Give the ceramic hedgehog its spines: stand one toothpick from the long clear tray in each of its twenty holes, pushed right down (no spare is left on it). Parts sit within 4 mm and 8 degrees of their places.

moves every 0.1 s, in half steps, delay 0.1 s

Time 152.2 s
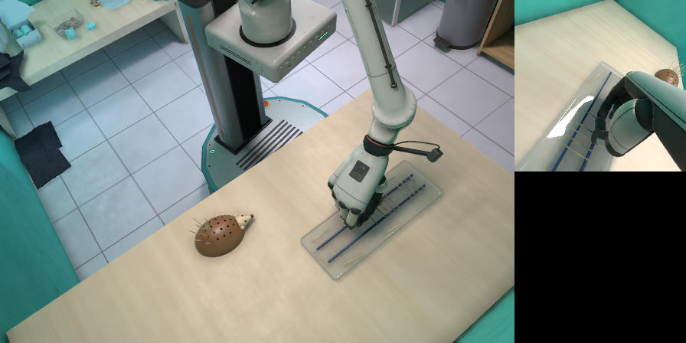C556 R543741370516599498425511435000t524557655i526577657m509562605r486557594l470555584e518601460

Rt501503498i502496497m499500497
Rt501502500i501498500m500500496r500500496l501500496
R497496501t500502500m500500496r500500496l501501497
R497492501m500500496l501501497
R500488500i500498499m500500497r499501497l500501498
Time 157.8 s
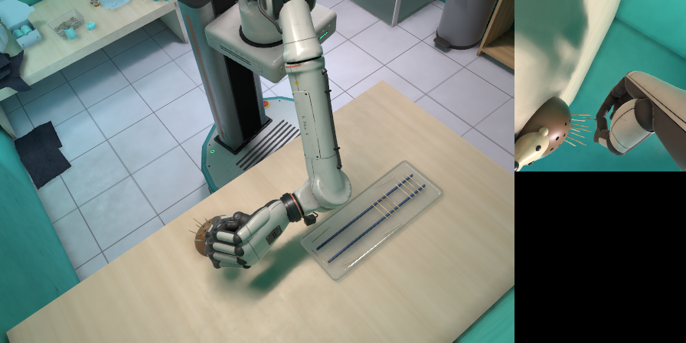C556 R450717350404517524475496403000t521560655i527572656m509562599r486558589l470556580e504626436

R502506505503496499500
R502506505503496499500
R502506505503496499500
R502506505503496499500
R502506505
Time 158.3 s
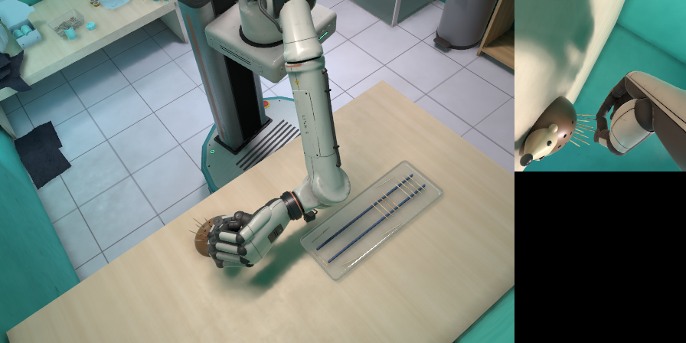C556 R450719350404517521478498402000t520560655i527572656m509562598r486558588l470556580e504625436

R501506507502498501500
R502506505
R502502505
R500502504
R500502504
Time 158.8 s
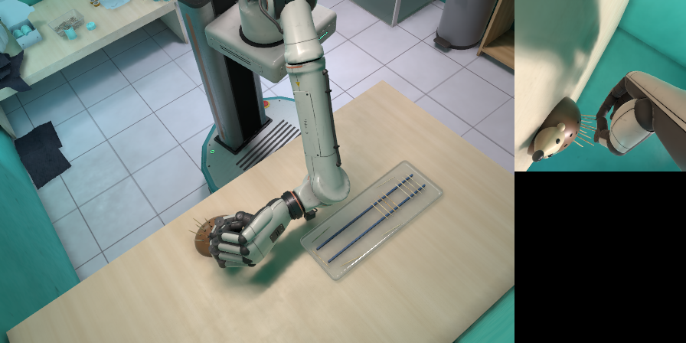C556 R451721351403516520480499402000t520560655i527572656m509562598r486558588l470556580e505626436

R500502504
R500502504
R500502504
R499498502
R499496502
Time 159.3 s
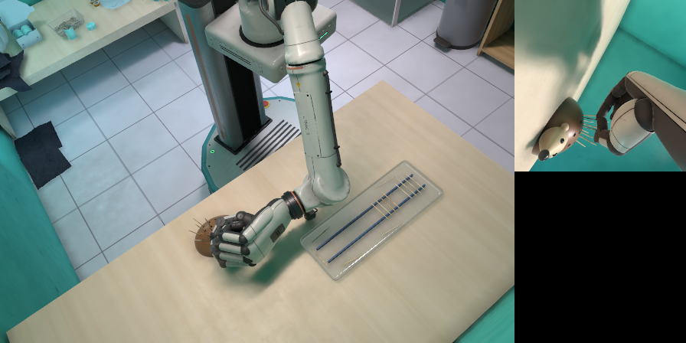C556 R451722352403516520480499402000t520560655i527572656m509562598r486558588l470556580e505626436

hold
hold
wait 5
R501500503
R501502503
R500504504
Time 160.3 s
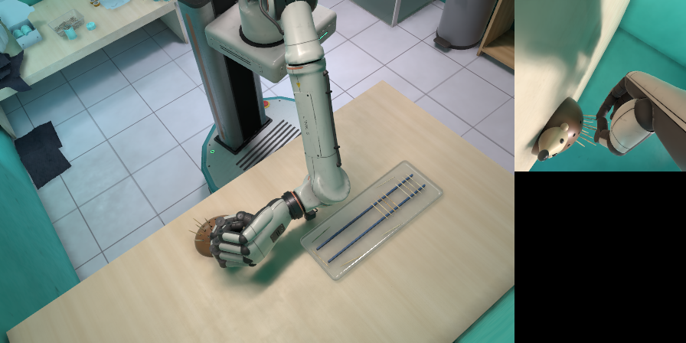C556 R451722351403516520480499402000t520560655i527572656m509562598r486558588l470556580e505626436

R500504504
hold
hold
Rt504504498l500500499
Rt502502499i500499499
Rt500499500i500501500l500500501
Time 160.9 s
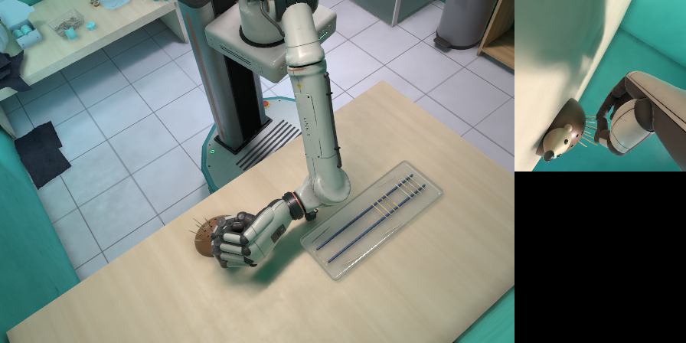C556 R451724352403516520480499402000t520560655i527572656m509562598r486558588l469556579e505627436

Rl500500501
Rt501498500i500502501
Rt500497500i499503501
Rt501496500i499505500m500500501r500500501
Rt502494500i499508500m500500503r500500503l501500502
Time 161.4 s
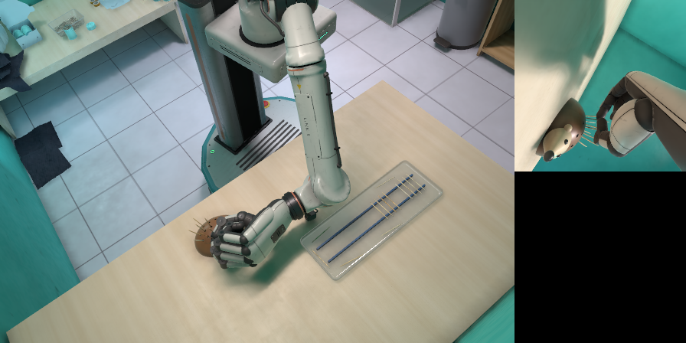C556 R451724352403516520480499402000t520557655i527574657m509562598r486558588l469556580e505627436

Rt503495500
Rt503497500m500500503r500500503l501500502
Rm500500503r500500503l501500502
Rt502500500m500500503
Rm500500503r500499502l500499502
